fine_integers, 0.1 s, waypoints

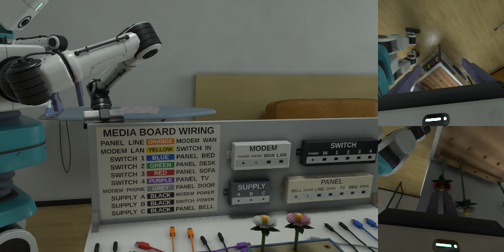R 284 -200 203, -25 -54 -81, 90 -43 0, 13. L 381 205 314, 5 -14 -99, 95 30 0, 128. Base. Camera -272 -1004 538, 74 63 -23, 65 -76 2
28437,-20028,20277,22839,14465,-7476,1284,38059,20538,31386,17816,24326,-1328,12800,0,0,0

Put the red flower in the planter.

28437,-20028,21877,22818,14559,-7398,0,38057,20538,31386,17977,24264,-1283,12800,-1,0,0
